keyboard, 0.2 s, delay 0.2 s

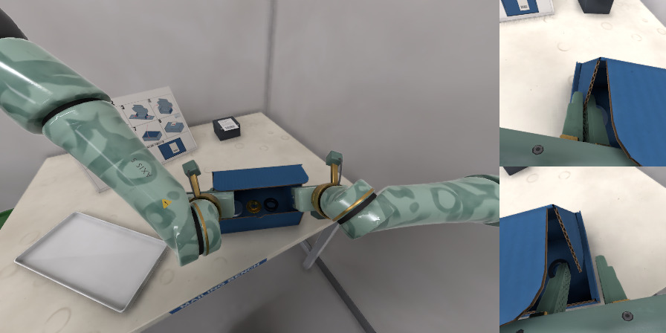R 146 363 300, -9 68 73, 99 1 12, 33. L -95 353 289, -6 58 81, 100 1 6, 3. Base. Head 0 42. Camera 496, 0 67 74, 100 0 0

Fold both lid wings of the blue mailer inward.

R> d24 r21 w4 k8 q10 l5 z21 L> x3
